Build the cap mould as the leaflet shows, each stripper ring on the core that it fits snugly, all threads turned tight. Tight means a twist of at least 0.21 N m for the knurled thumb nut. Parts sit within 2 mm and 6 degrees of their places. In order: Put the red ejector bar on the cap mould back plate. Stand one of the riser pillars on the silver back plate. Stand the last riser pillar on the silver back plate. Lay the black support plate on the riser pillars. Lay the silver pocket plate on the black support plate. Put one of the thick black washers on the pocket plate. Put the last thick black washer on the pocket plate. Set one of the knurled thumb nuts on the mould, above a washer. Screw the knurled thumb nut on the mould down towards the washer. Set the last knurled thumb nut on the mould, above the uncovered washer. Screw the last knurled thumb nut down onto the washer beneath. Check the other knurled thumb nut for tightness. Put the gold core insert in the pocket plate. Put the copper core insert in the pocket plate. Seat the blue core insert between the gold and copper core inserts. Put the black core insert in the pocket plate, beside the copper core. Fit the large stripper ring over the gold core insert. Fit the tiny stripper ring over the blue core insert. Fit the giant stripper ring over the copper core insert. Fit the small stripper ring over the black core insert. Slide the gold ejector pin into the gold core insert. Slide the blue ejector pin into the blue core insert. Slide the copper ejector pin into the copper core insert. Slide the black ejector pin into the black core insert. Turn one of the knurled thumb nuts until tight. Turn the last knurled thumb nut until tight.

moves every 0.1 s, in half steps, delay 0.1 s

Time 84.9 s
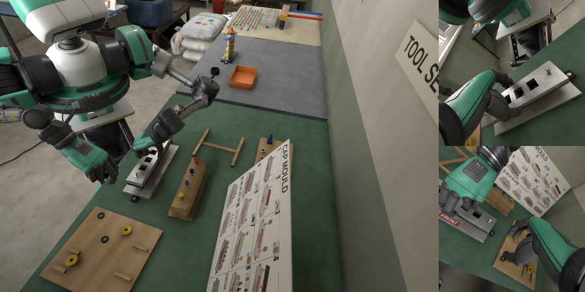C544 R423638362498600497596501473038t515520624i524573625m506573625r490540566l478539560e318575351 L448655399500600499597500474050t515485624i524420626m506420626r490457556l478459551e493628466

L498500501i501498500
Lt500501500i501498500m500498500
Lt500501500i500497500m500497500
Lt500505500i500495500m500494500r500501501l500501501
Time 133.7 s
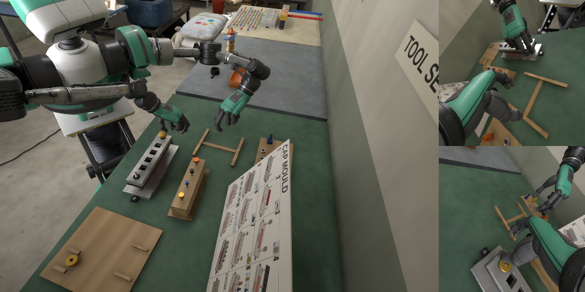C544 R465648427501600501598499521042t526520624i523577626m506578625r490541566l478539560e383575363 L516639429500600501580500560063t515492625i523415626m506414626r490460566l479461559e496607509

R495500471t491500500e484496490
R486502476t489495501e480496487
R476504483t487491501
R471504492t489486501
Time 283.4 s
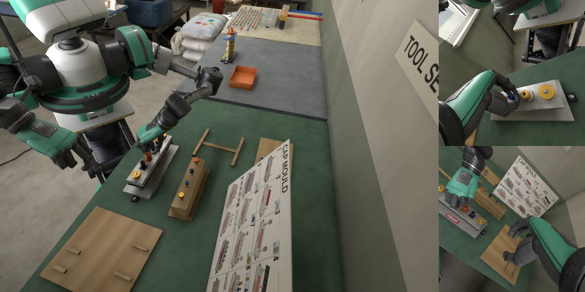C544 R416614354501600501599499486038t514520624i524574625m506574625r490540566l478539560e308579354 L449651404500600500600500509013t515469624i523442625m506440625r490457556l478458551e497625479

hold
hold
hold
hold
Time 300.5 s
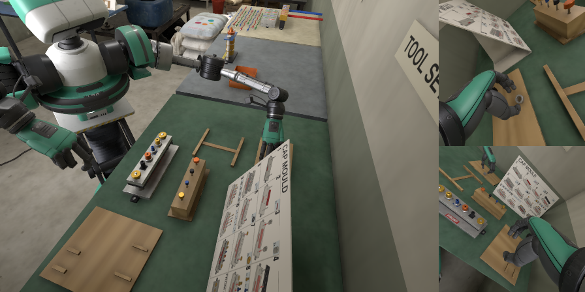C544 R416614354501600501599499486038t514520624i524574625m506574625r490540566l478539560e307579354 L551662412499600499514501599037t514479624i524427626m506427625r490460566l479461560e498617494

L500526500500500500500
L500516500
hold
hold
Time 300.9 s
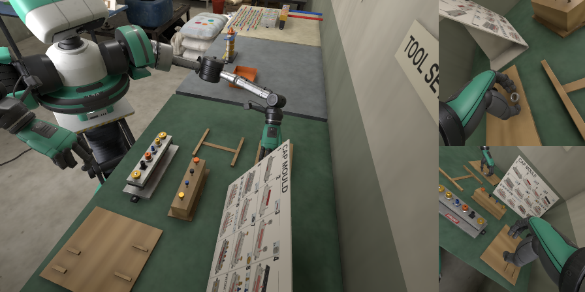C544 R416614354501600501599499486038t514520624i524574625m506574625r490540566l478539560e307579354 L551666412499600500514500599037t514479624i524427626m506427625r490460566l479461560e498619493

Lt501497500i500504500m500503500
Lt501494500i500506500m500505500
Li500506500m500505500
Lt500495500i500506500m500505500
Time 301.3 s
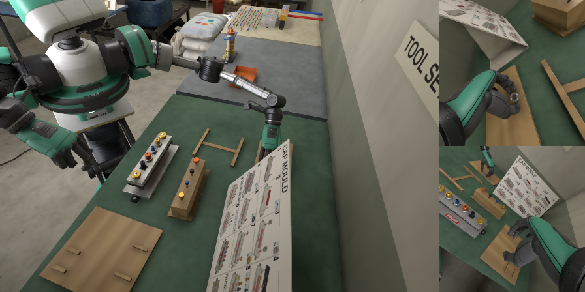C544 R416614354501600501599499486038t514520624i524574625m506574625r490540566l478539560e307579354 L551666412499600500514500599027t515474624i524433626m506432625r490460566l479461560e498619493

Lt500496500i500506500m500505500
Lt500496500i500506500m500505500
Lt500496500i500506500m500505500
Lt500501500i500501500m500505500
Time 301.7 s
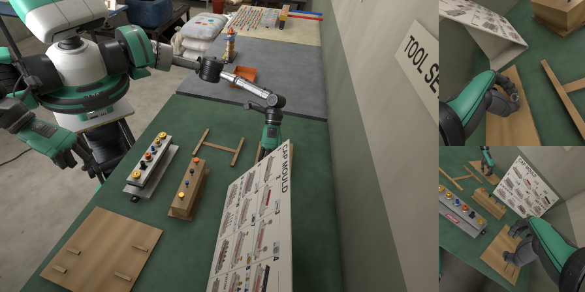C544 R416614354501600501599499486038t514520624i524574625m506574625r490540566l478539560e307579354 L551666412499600500514500599019t515472625i524438626m506437626r490460566l479461560e498619493

Lt500496499i499503499m500501499
Lt501490497i499504498m500502498r500500498l500500498
Lt501487497i499505498m500502498r500500497l501500497
Lt501490498i499504499
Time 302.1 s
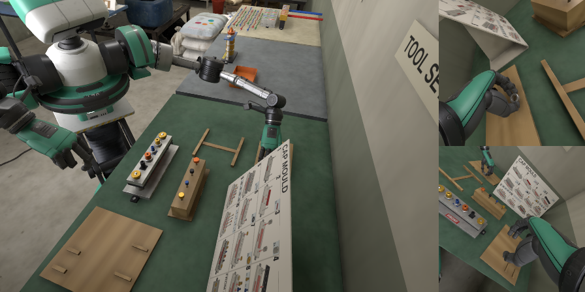C544 R416614354501600501599499486038t514520624i524574625m506574625r490540566l478539560e307579354 L551666412499600500514500599018t515471624i524439626m506437625r490460564l478461558e498619493

Li499505499m500504499r500500497l501499497
Lr500500497
Li499506498m500505498l500500498
Lr500500497l500500498
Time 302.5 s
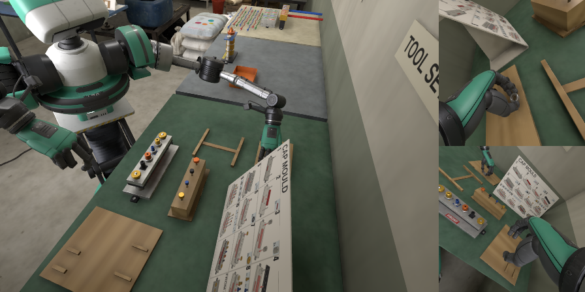C544 R416614354501600501599499486038t514520624i524574625m506574625r490540566l478539560e307579354 L551666412499600500514500599018t515471625i524439626m506437625r490460561l479460555e498619493

Lt501490497l500500498
L498496501r500499497l500499498
L496478500500502500500l500499498
L487458495500508500500l500499498
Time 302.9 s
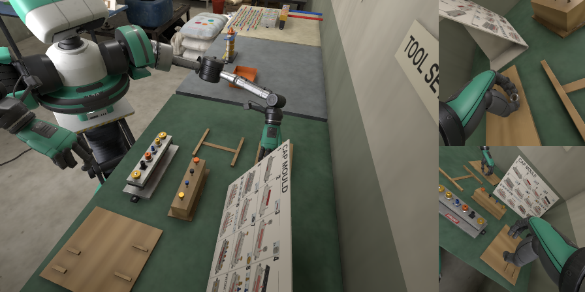C544 R416614354501600501599499486038t514520624i524574625m506574625r490540566l478539560e307579354 L551665412499600500515500599017t515471624i524439626m506437625r490459558l478459553e498618494

L459448489500522500500t502489497r500499499
L429450482500538500500i499506498l500499499
L411462477500548500500t502488497m499505498r499499499
L403472474501550502500r499499499e503496492
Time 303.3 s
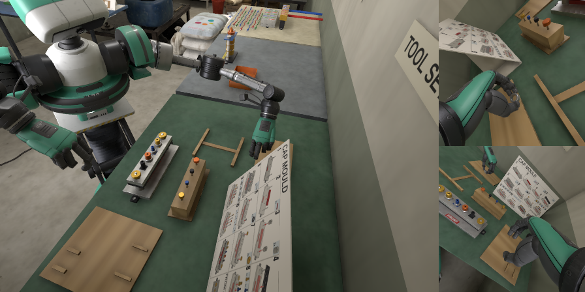C544 R416614354501600501599499486038t514520624i524574625m506574625r490540566l478539560e307579354 L537655408500600500539500592017t515471624i524439625m506437625r490458557l478458551e499616494

L401474475501548502500t501488497
L400472478501546502500r500499499
L400470478500542500500
L400468478500538500500
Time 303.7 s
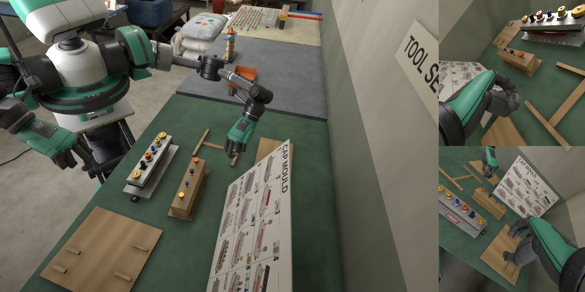C544 R416614354501600501599499486038t514520624i524574625m506574625r490540566l478539560e308579354 L516649403500600500568500574017t515470624i524439625m506437625r490457556l478458551e499616491

L401468480501536502500
L402468481501534502500
L402470481499532503500e501500470
L401470480499532503500e500500464
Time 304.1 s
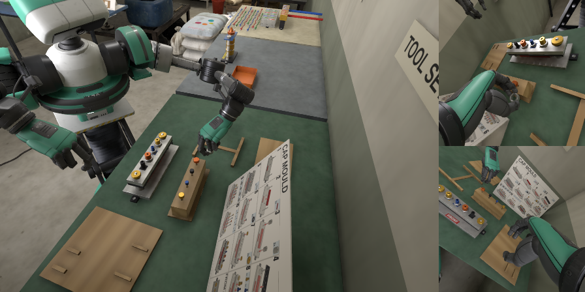C544 R416614354501600501599499486038t514520624i524574625m506574625r490540566l478539560e308579354 L494642398500600500584500554017t515470624i524439625m506437625r490457556l478458551e499617486

L399476480501532502500e498504454
L398482479500534500500e495508449
L400488478500534500500e491510444
L399494476501532502500e488510439
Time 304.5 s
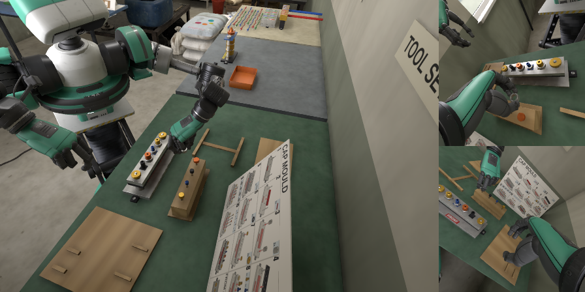C544 R416614354501600500599499486038t514520624i524574625m506574625r490540566l478539560e308579354 L470638393500600501596499528017t515470624i524439625m506437625r490457556l478458551e498618475

L398498474501532502500
L401504475500530500500
L412506479498526501500
L425508483498522501500
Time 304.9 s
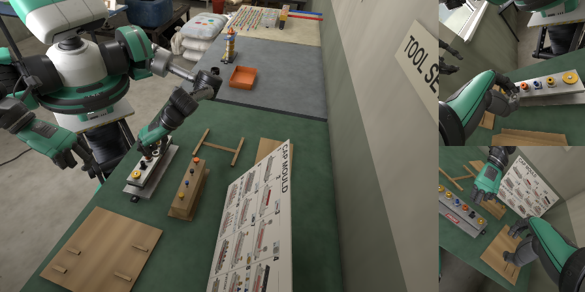C544 R416614353501600501599499486038t514520624i524574625m506574625r490540566l478539560e308579354 L452639388500600501600500509017t515470624i524439625m506437625r490457556l478458551e494621461

L452510488500516500500
L475510494500508500500
L490508498
L498506501
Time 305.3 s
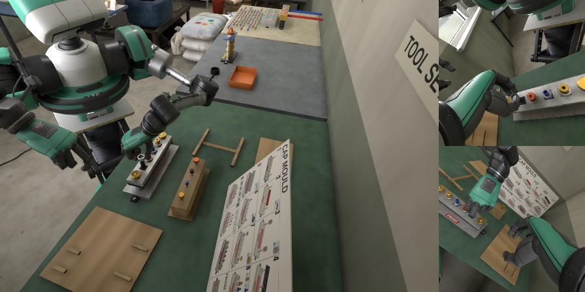C544 R416614354501600501599499486038t514520624i524574625m506574625r490540566l478539560e308579354 L444641386501600501600499501017t515470624i524439625m506437625r490457556l478458551e492622456

hold
hold
L500500500
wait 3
L500504500503500501500
L499510498504502503500
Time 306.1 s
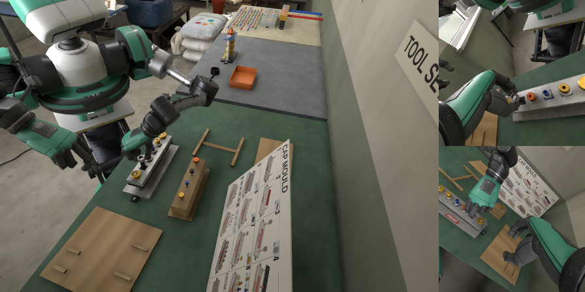C544 R416614354501600501599499486038t514520624i524574625m506574625r490540566l478539560e308579354 L445642386500600501600500501017t515470624i524439625m506437625r490457556l478458551e492623456

L499512498504502503500
L500510500t500488497i498507498m501505499
L500508500
L500506500
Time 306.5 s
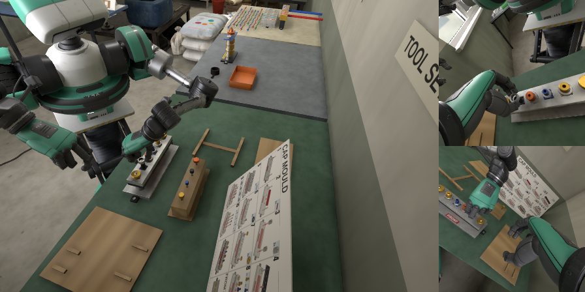C544 R416614353501600501599499486038t514520624i524574625m506574625r490540566l478539560e308579354 L444644386499600503600501500017t515470624i524439625m506437625r490457556l478458551e491624455

L500504500
hold
hold
hold
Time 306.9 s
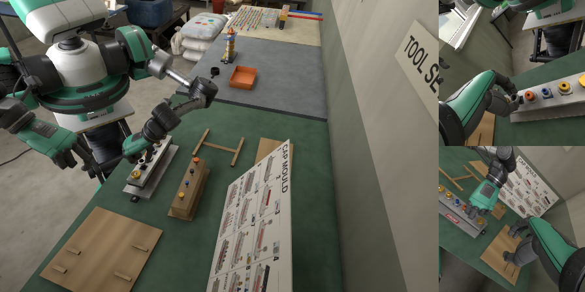C544 R416614354501600501599499486038t514520624i524574625m506574625r490540566l478539560e308579354 L445645386499600503600501500017t514470624i524439625m507437626r490457556l478458551e491624456

L500514500
L500528500
L500528500
L500520500
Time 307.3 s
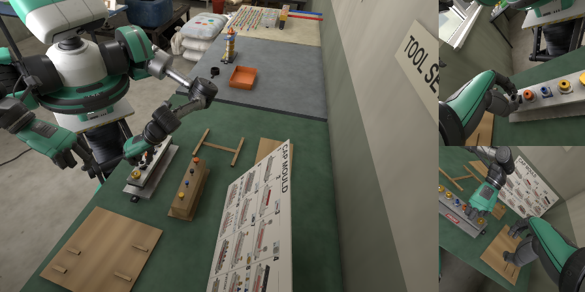C544 R416614354501600501599499486038t514520624i524574625m506574625r490540566l478539560e308579354 L445649386499600503600501500017t514470624i524439625m507437626r490457556l478458551e491626457

L500510500
hold
hold
hold
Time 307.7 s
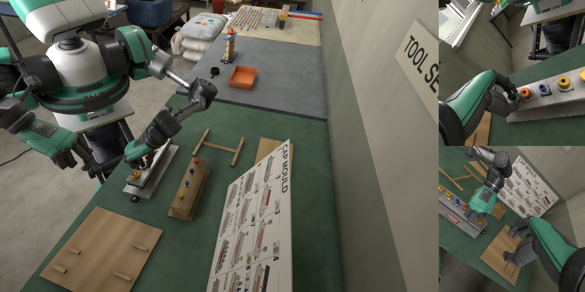C544 R416614354501600501599499486038t514520624i524574625m506574625r490540566l478539560e308579354 L445651386499600503600501500017t514470624i524439625m507437626r490457556l478458551e491626457

Lt502488497i499506498m499506497
Lt501493498i500504499m500504498
Lt500499500i500501500m500501500
Lt500501500i500499500m501499500
Lt500501500i499498500m500498500
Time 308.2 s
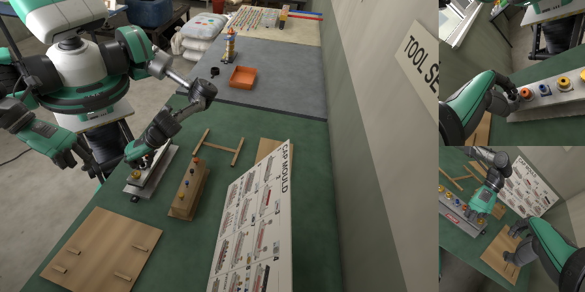C544 R416614354501600501599499486038t514520624i524574625m506574625r490540566l478539560e308579354 L445651386499600503600501500019t514472625i524439626m507437626r490457556l478458551e491626457

Lt500502500i499498500m500497500
Lt500502500i500497500m500497500
Lt500505500i500493500m500494500r500501502l500501502
Lt500503500m500496500r500501504l500501503
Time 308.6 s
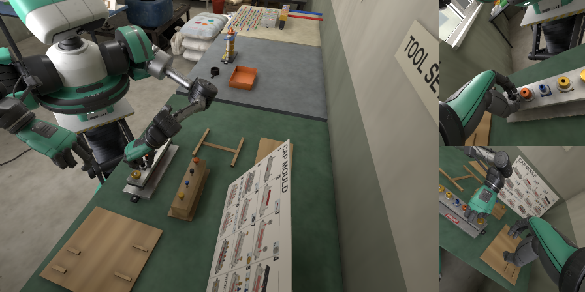C544 R416614354501600501599499486038t514520624i524574625m506574625r490540566l478539560e308579354 L445651386499600503600501500024t514474625i524436626m507433626r490457556l478458551e491626457

L500500500t501502500r500503505l501502506
Lr500501506l500501503
L500492500l501502503
L500474500r500500504l501501503
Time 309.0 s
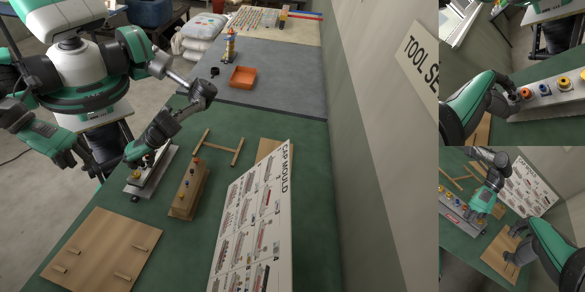C544 R416614354501600501599499486038t514520624i524574625m506574625r490540566l478539560e308579354 L445651386499600503600501500031t515476625i524430626m507430626r490460562l478460556e491626457

L504456503500498500500r500500502l501501503e507478496
L511442508500496500500r500500502e512472501
L527446518500490500500l500500501e516476519
L552470534500482500500r500500501l500500501e523488551
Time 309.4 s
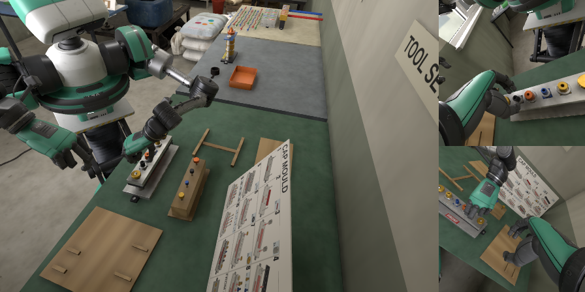C544 R416614353501600501599499486038t514520624i524574625m506574625r490540566l478539560e308579354 L446641387499600503600501503031t515476625i524430626m507430626r490460565l479461559e493621458

L575496548500476500500e528494580
L583516555500476500500
L585518556500476500500
L584512557500478500500
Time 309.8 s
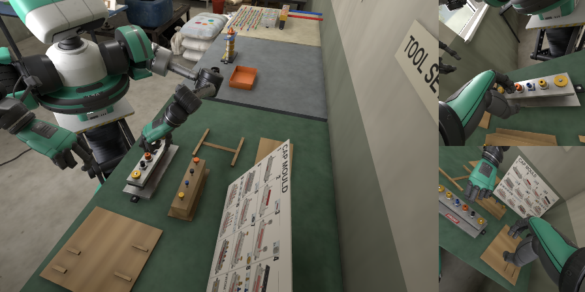C544 R416614354501600501599499486038t514520624i524574625m506574625r490540566l478539560e307579354 L462641397499600502598501520031t515476625i524430626m507430626r490460566l479461560e498621477

L582502558500482500500
L581492561500486500500
L582486562502488499500
L584484559502486499500
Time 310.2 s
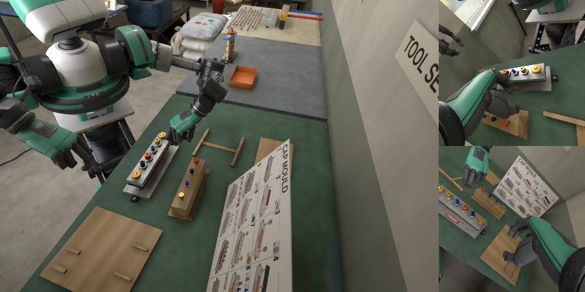C544 R416614354501600501599499486038t514520624i524574625m506574625r490540566l478539560e307579354 L480641411498600501595501532031t515476625i524430626m507430626r490460566l479461560e499616495

L586484553500484500500e497464557
L589488550500480500500
L591492545501476497500
L591498540501474497500
